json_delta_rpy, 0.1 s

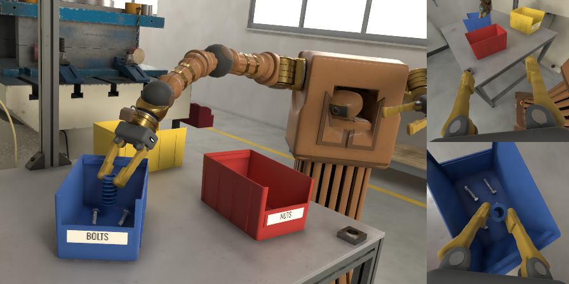R 665 -631 103, 55 -32 -77, -50 -86 0, 29. L 399 41 243, 18 -91 -38, -96 -25 15, 100. Camera 1493 -418 432, -96 -1 -27, -4 99 10

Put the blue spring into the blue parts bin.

{"right": {"grip": 0.43}}
